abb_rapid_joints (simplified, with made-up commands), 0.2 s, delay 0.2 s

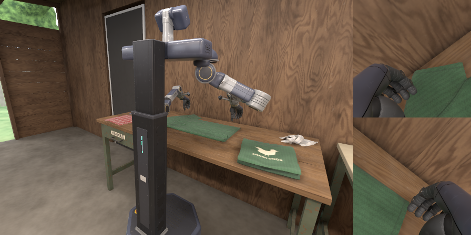R joints 62 64 -97 98 34 -56 48, 544 -245 911, 7 0 -100, 100 0 7, 45, tips 15 17 124, 21 77 125, 4 77 125, -12 77 122, -28 79 109. L joints -6 28 17 84 1 -67 -13, 614 236 910, 14 0 -99, -99 1 -14, 44, tips 15 -17 124, 21 -77 125, 4 -77 125, -12 -77 122, -28 -79 109. Torso joints 625. Base. Camera -723 -620 1243, 78 57 -26, 59 -80 2
T_ROB_R: MoveAbsJ [62.1,64.1,-97.2,97.8,33.9,-56.1,48.3], v10, fine, tool0;
T_ROB_R: g_MoveTo 45.2;
T_ROB_R: Set_thumb [14.8,16.7,124.3];
T_ROB_R: Set_index [21.1,77.1,124.9];
T_ROB_R: Set_middle [3.7,76.6,125.0];
T_ROB_R: Set_ring [-12.3,77.1,121.7];
T_ROB_R: Set_little [-27.8,79.5,109.2];
T_ROB_L: MoveAbsJ [-5.6,28.5,16.8,84.0,1.4,-67.0,-13.0], v10, fine, tool0;
T_ROB_L: g_MoveTo 44.4;
T_ROB_L: Set_thumb [15.1,-17.2,124.3];
T_ROB_L: Set_index [21.0,-76.6,125.1];
T_ROB_L: Set_middle [3.9,-76.6,125.2];
T_ROB_L: Set_ring [-12.3,-77.2,121.6];
T_ROB_L: Set_little [-27.6,-78.9,109.2];
Set_torso [625.2];
Set_base [0.0,0.0,0.0];

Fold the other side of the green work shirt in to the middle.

T_ROB_R: MoveAbsJ [55.2,63.6,-95.7,86.6,36.3,-52.0,45.5], v300, fine, tool0;
T_ROB_R: g_MoveTo 45.0;
T_ROB_R: Set_thumb [14.9,16.4,124.3];
T_ROB_R: Set_index [21.1,77.2,124.9];
T_ROB_R: Set_middle [3.7,76.7,125.0];
T_ROB_R: Set_ring [-12.3,77.2,121.7];
T_ROB_R: Set_little [-27.0,79.0,109.1];
T_ROB_L: MoveAbsJ [-3.9,38.9,15.9,64.6,-1.2,-60.8,-12.5], v400, fine, tool0;
T_ROB_L: g_MoveTo 44.3;
T_ROB_L: Set_thumb [15.2,-17.0,124.3];
T_ROB_L: Set_index [21.0,-76.7,125.1];
T_ROB_L: Set_middle [3.9,-76.7,125.2];
T_ROB_L: Set_ring [-12.3,-77.3,121.6];
T_ROB_L: Set_little [-27.5,-79.1,109.1];
Set_base [0.2,0.0,0.0];
